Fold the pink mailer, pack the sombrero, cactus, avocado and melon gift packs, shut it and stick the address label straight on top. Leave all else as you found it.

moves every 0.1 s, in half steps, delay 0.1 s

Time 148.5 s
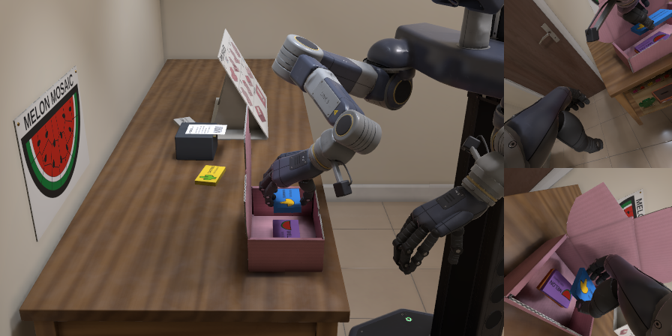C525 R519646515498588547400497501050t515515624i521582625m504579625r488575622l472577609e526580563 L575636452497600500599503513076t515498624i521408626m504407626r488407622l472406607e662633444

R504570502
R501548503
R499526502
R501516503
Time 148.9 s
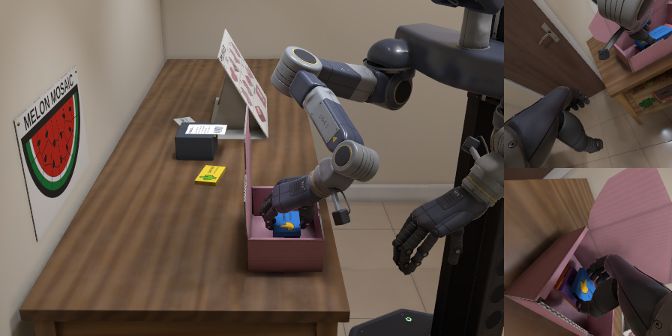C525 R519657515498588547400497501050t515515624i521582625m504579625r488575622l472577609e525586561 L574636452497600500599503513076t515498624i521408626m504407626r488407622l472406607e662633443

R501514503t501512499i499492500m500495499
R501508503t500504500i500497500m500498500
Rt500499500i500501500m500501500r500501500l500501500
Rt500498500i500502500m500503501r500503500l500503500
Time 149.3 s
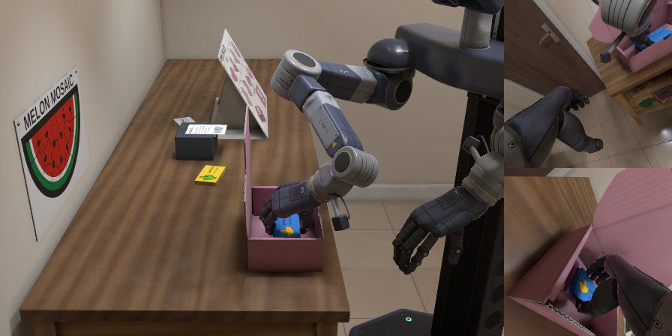C525 R519659515498588547400497501053t515513625i521584626m504579625r488576622l472578609e525587561 L575636452497600500599503513076t515498624i521408626m504407626r488407622l472406607e662633443

Rt500497500i500503500m500504501r500504500l500504500
Rt500496500i500504500m501505501r500505500l500505500
Rt500493500i500506500m501508500r500510500l500510500
Rt500495500i500502500
Ri500499500m500503500
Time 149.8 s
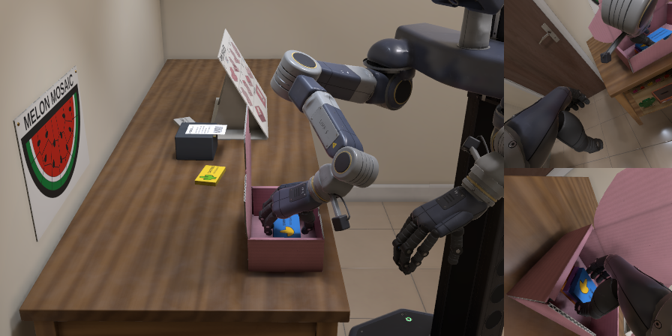C525 R519659515498588547400497501065t515508625i521589626m504586625r488584622l472588609e525588561 L574636452497600500599503513076t515498624i521408626m504407626r488407622l472406607e662633443

hold
hold
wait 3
R501494503r500501500
R501470503
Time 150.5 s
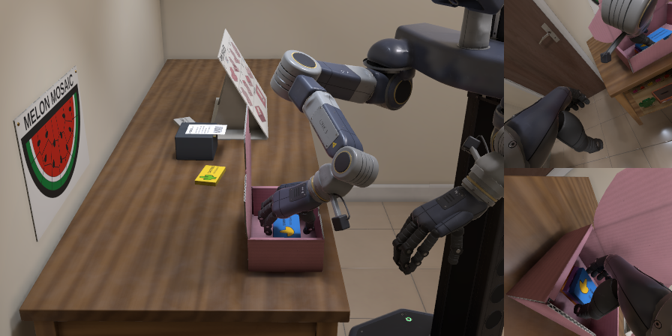C525 R519659515498588547400497501066t515506625i521587626m504588626r488588622l472590609e525587561 L575636452497600500599503513076t515498624i521408626m504407626r488407622l472406607e662633443

R501444503t500499500i500501500l500501500e505470507
R501432503e509460509
R501430503m500501500e509462509
R501430503e509466509
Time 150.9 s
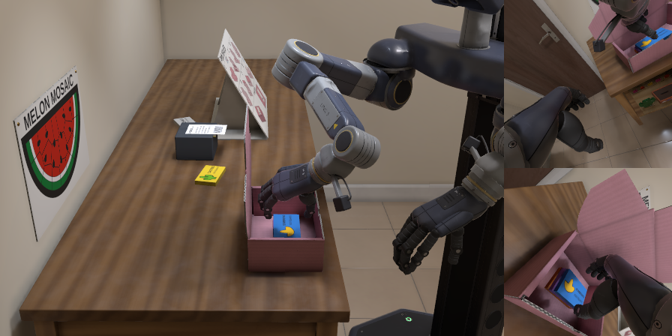C525 R519645515498588547400497501067t515506625i521588626m504588626r488588622l472590609e526580563 L575636452497600500599503513076t515498624i521408626m504407626r488407622l472406607e662633443

R499436502e504478509
R501460503e501494503
R501486503
hold
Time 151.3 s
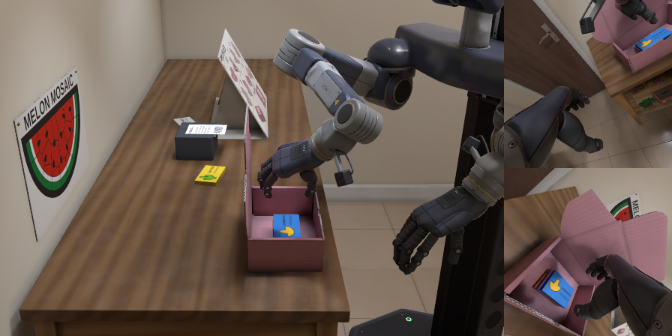C525 R519636515498588547400497501068t515506625i521588626m504589626r488588622l472590609e527577565 L575636452497600500599503513076t515498624i521408626m504407626r488407622l472406607e662633444

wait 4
R500500504
hold
hold
hold
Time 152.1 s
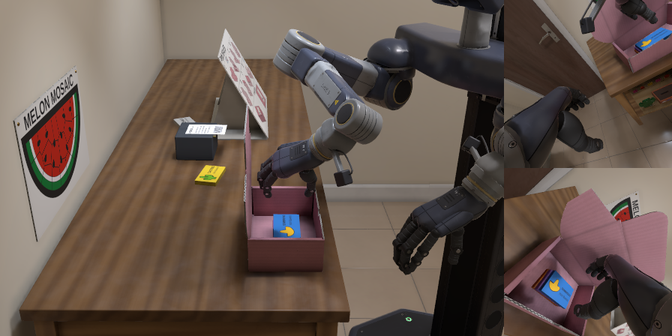C525 R519636515498588547400497501068t515506625i521588626m504589626r488588622l472590609e527577565 L575636452497600500599503513076t515498624i521408626m504407626r488407622l472406607e662633443

R507498539485490503500e471502552
R510496577469480507500e446508609
R512494599464476508500e447510637
R513494606463476506500e458522650
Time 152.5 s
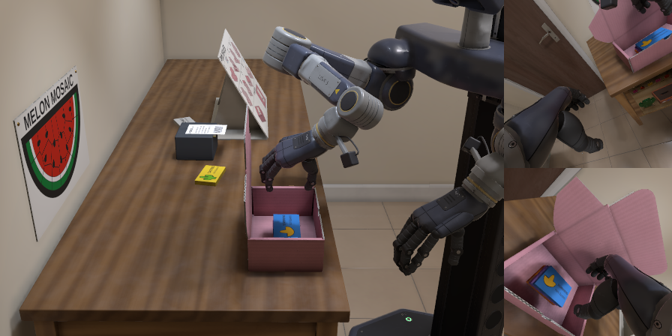C525 R520636528489595529401492490068t515506625i521588626m504589626r488588622l472590609e518578585 L574636452497600500599503513076t515498624i521408626m504407626r488407622l472406607e662633443

R515496609466478505500t500499500i500501500r500501500l500502499e469542655
R515498614472484506500e484558652
R514500616480494503500t500498500i500502500m500502500r500503500l500503499e501562645
R513502615489502499500r500502500e518564631
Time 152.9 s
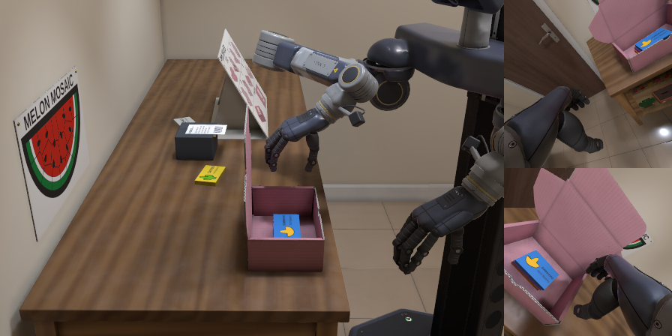C525 R523635551483598506403484481069t515505625i521589626m504589626r488590622l473589609e515589618 L575636452497600500599503513076t515498624i521408626m504407626r488407622l472406607e662633444

R505502613496508495500t500497500i500503500m500503500r500503500l499505498e539550633
R492502611498514495500e567528641
R473502605501516494500e601500645
R446502591503516495500l500503499e616482628
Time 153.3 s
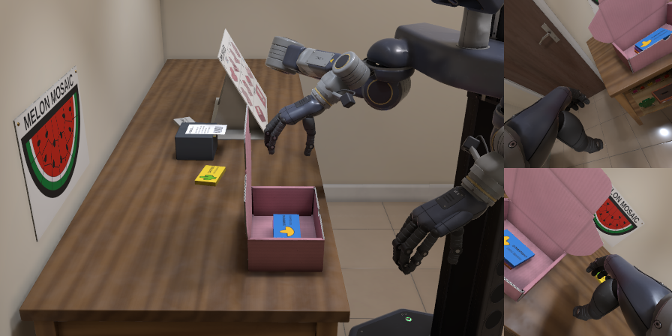C525 R521636575486599504401487490075t515502625i521592626m504592626r488592622l473590609e529595650 L574636452497600500599503513076t515498624i521408626m504407626r488407622l472406607e662633443

R424500573503516495500e594492587
R406500555500516496500e557510547
R396504543499514497500e526518520
R396508540500514496500e505520507
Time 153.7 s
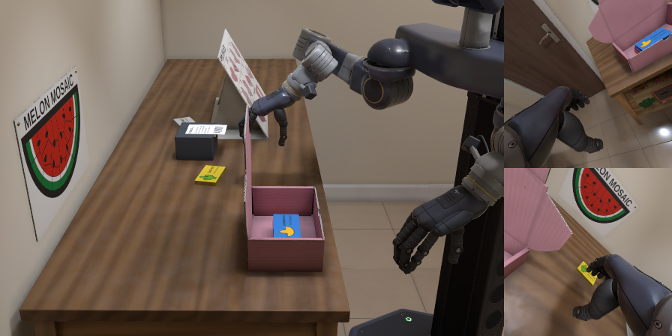C525 R501636588491599506400491501075t515502625i521592626m504592626r488592622l473594608e544596663 L574636452497600500599503513076t515498624i521408626m504407626r488407622l472406607e662633443

R400518541500516496500e493516496
R405532541502518496500e484518492
R407546540502518496500e478524486
R414558539500520496500e478526486
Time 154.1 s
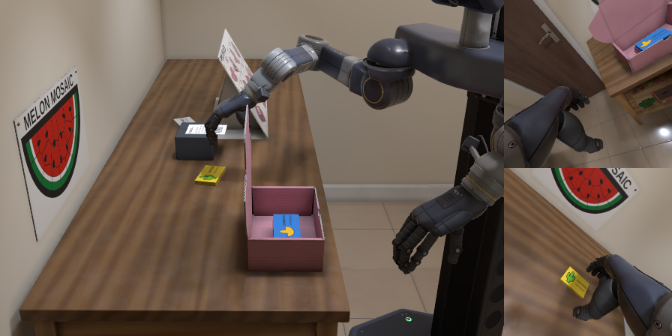C525 R480643597496600507401495513075t515502625i521592626m504592625r488592622l473594607e542600662 L574636452497600500599503513076t515498624i521408626m504407626r488407622l472406607e662633443

R434552531499518497500
R468526515
R495506502
hold
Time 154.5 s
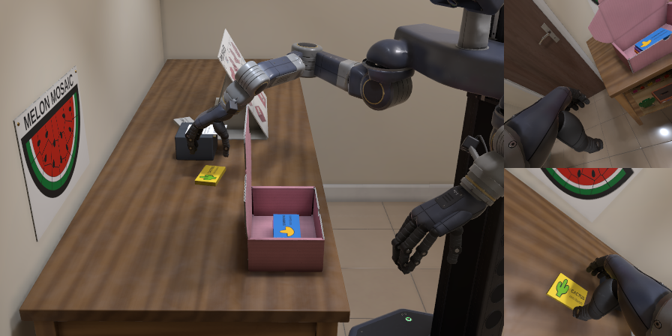C525 R471650601498600507402497521075t515502625i521592626m504592625r488592622l473594607e539604660 L574636452497600500599503513076t515498624i521408626m504407626r488407622l472406607e662633443

hold
hold
hold
hold
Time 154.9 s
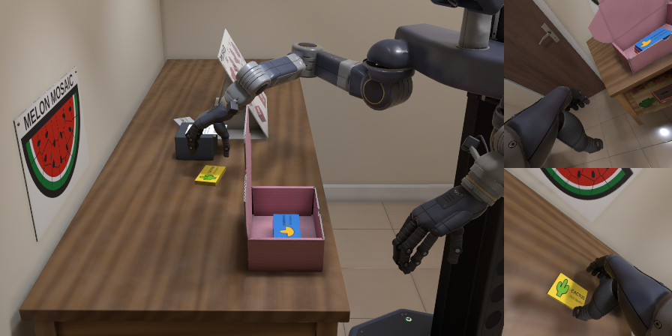C525 R471650601498600507402496521075t515502625i521592626m504592625r488592622l473594607e539604660 L574636452497600500599503513076t515498624i521408626m504407626r488407622l472406607e662633443

R503498499
R502498496
R501498498
hold
hold
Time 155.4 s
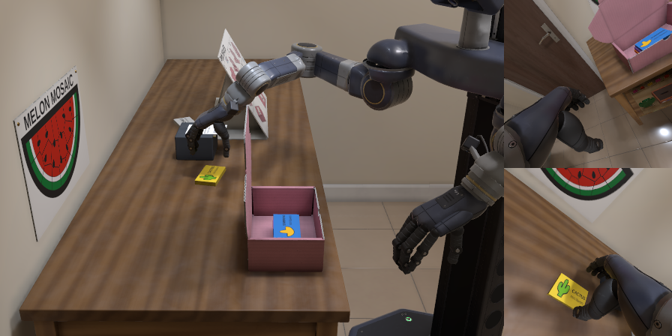C525 R471650601498600507402496521075t515502625i521592626m504592625r488592622l473594607e539604660 L574636452497600500599503513076t515498624i521408626m504407626r488407622l472406607e662633443

hold
R502530501
R503560504i500502500
R503558504t500504500i500499500m500499500e502526501
R501544503t500502500r500498500l500499501
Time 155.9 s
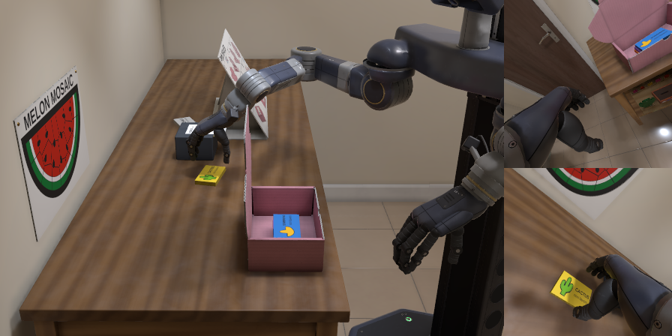C525 R471658601498600507402497521075t515502625i521593626m504592625r488592622l473594607e539609660 L574636452497600500599503513076t515498624i521408626m504407626r488407622l472406607e662633443

R502536501500500500500t500503500i500499500
R502530501t500509500i500496500m500496500r500499500
R502518501t500501500i500501500m500499500
Rt500497500i500499500
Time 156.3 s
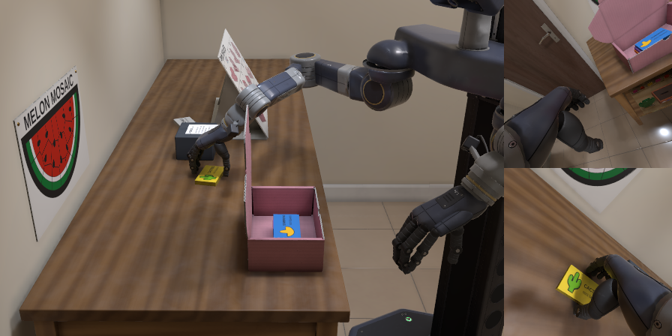C525 R471666601498600507402497521066t515508625i521590626m504589626r488591622l473593608e539612660 L574636452497600500599503513076t515498624i521408626m504407626r488407622l472406607e662633443

hold
Rt500501500i500501500m500499500r500497500l500498501
Rt500508500i500499500m500498500
Rt501514499i500495500m500496499
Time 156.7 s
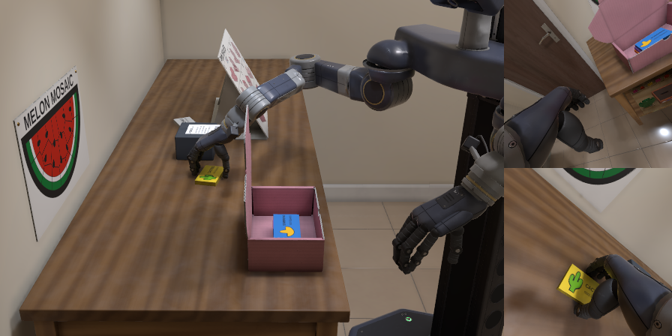C525 R471666601499600507402497521068t515507625i521591626m504589626r488589622l472591608e539612660 L574636452497600500599503513076t515498624i521408626m504407626r488407622l472406607e662633443

Rt501519498i500492500m500495499
Rt500495500i500499500m499500500
Rt500488500
Rt500486500
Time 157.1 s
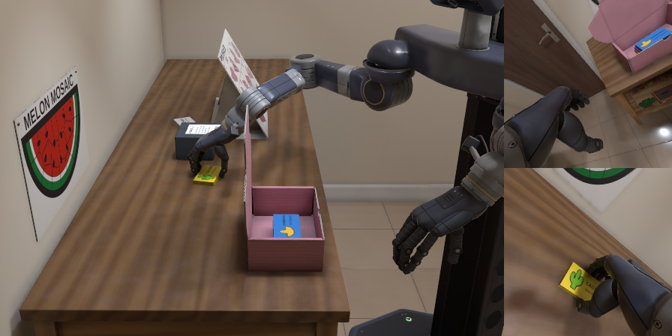C525 R471666601498600507402497521061t515511624i521587626m504587625r488588622l472591609e539612660 L574636452497600500599503513076t515498624i521408626m504407626r488407622l472406607e662633443

Rt500489499m500501500
Rt500501500i500501500m501500500r500498500l500497500
Rt500511500i500498500m501498500
Rt501519500i500494500m500496500r500498500l500498500
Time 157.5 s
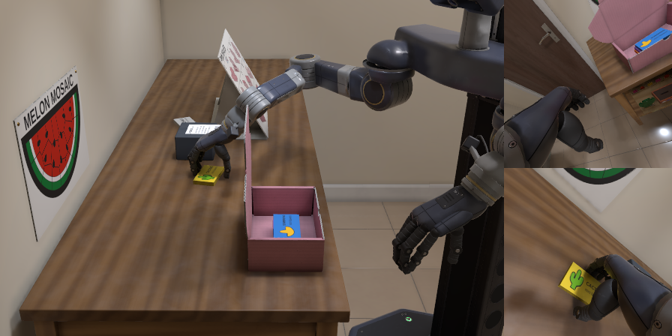C525 R471666601499600507402497521067t515506624i521588626m504587625r488587622l473588609e539612660 L574636452497600500599503513076t515498624i521408626m504407626r488407622l472406607e662633443

Rt501521499i500492500m500495500
R500500500t500496500i500499499m500499500
Rt500492500
Rt500490500
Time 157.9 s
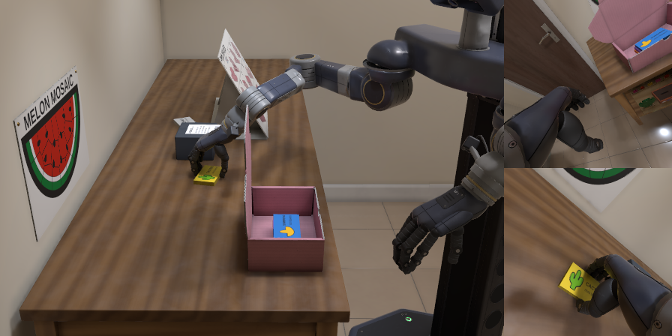C525 R471666601498600507402497521058t515512624i521585625m504585625r488586622l473588609e539612660 L574636452497600500599503513076t515498624i521408626m504407626r488407622l472406607e662633443

Rt500493500
Rt500503500i500498500m500499500r500497500l500498500
Rt501511500i500495501m500498500
Rt501518499i500492500m500496500l500498500
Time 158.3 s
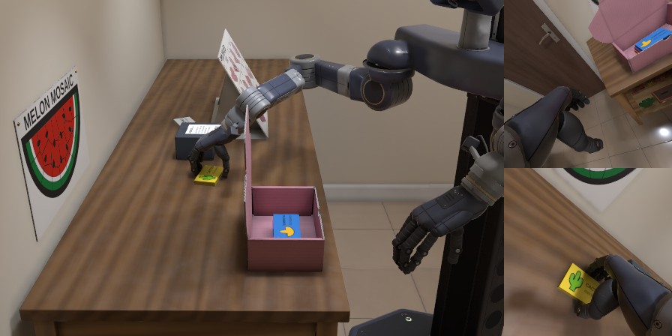C525 R471666601499600507402497521059t515510624i521583625m504584625r488584622l473586609e539612660 L574636452497600500599503513076t515498624i521408626m504407626r488407622l472406607e662633443

Rt501520498i500491500m500495500
Rt501516498m500496499r500495500l500495500
Rt501517498i499489499m500494499r500494500l500494500
Ri499488499r500495500l500495500
Rr500498500
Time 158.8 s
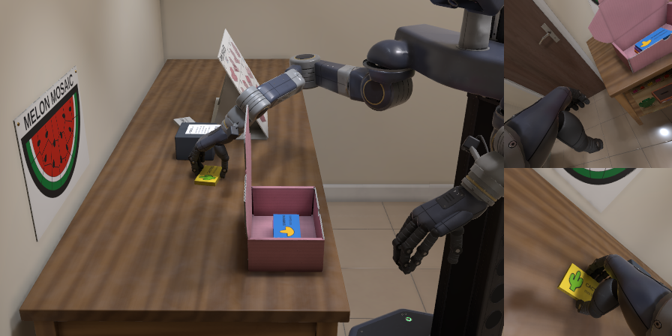C525 R471666601498600507402497521053t515514624i521582625m504582625r488581622l473580609e539612660 L574636452497600500599503513076t515498624i521408626m504407626r488407622l472406607e662633443

Rt501518497
hold
R502482501
R502448501
R502422501e497456501
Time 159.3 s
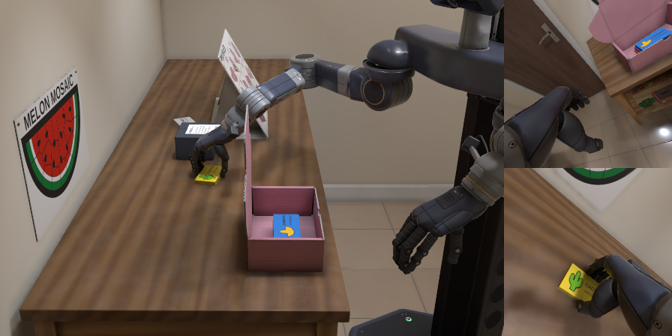C525 R471663601498600507402497521052t515514624i521581626m504582625r488581622l473579609e539610660 L574636452497600500599503513076t515498624i521408626m504407626r488407622l472406607e662633443

R502414501e496450498 Le501500503
R502414501e497456496
R502416501e498456495
R500436500e497468494
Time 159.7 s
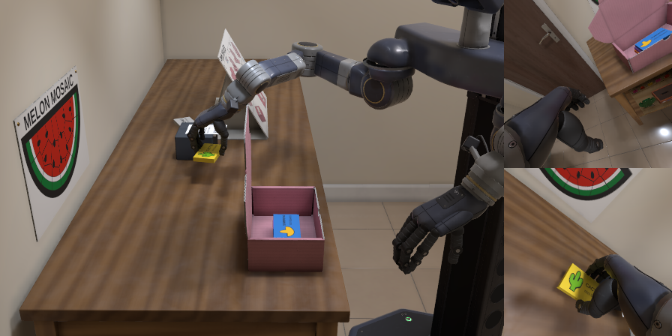C525 R471645601498600507402497521052t515514624i521581626m504582625r488581622l473579609e539600660 L574636452497600500599503513076t515498624i521408626m504407626r488407622l472406607e662633443

R501470498
R502492501
hold
hold
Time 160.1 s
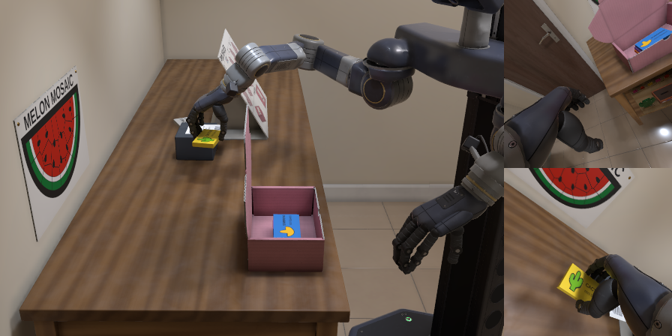C525 R471638601498600507402497521052t515514624i521581626m504582625r488581622l473579609e539598659 L574636452497600500599503513076t515498624i521408626m504407626r488407622l472406607e662633444

R502500501
hold
R501502503
hold
Rt500517497
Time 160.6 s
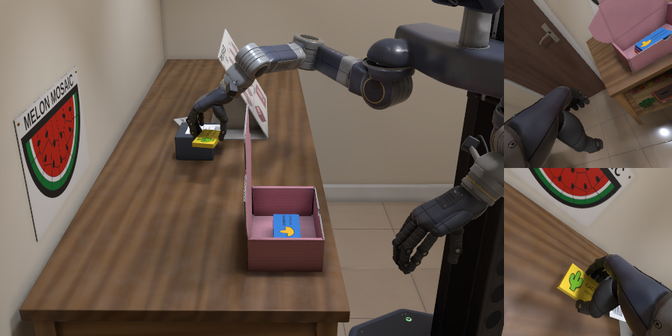C525 R471639602498600507402497521052t515514624i521581626m504582625r488581622l473579609e539598659 L574636452497600500599503513076t515498624i521408626m504407626r488407622l472406607e662633444

hold
hold
R538494518500480500500
R575490537500460500500
R591488547500452500500e615524564
